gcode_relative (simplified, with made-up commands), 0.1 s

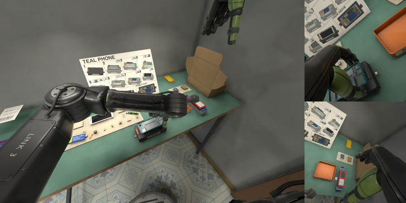R 421 -256 419, 0 0 -100, 100 0 0, 96, tips 15 -12 123, 21 106 124, 4 106 125, -13 107 122, -28 104 102. L 426 -106 65, 1 0 -100, -96 -28 -1, 55, tips 16 -11 125, 24 -81 126, 6 -81 126, -10 -42 56, -22 -42 50. Base. Head -10 42. Camera 104 -16 483, 73 -12 -67, -17 -99 0

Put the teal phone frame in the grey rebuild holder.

T2 G91 G1 X-0.9 Y1.2 Z-2.6 A-0.2 B0.3 C0.3 S40.1
